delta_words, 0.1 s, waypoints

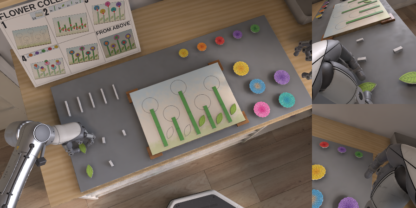R 468 929 444, -28 96 -5, -16 0 99, 40, tips 13 12 129, 16 89 130, 7 47 80, -11 44 72. L -251 1062 194, 15 96 -24, -84 0 -54, 10, tips 17 -32 123, 18 -70 124, 7 -47 80, -11 -43 71. Base. Camera 1089, 0 95 31, 100 0 0

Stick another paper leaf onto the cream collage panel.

R right 0 tipright 1 open 1t500499500i499500500m500500500r500500500 L up 1 cw 1 close 3t501496500i500504500m500500500r500500499 B500500500
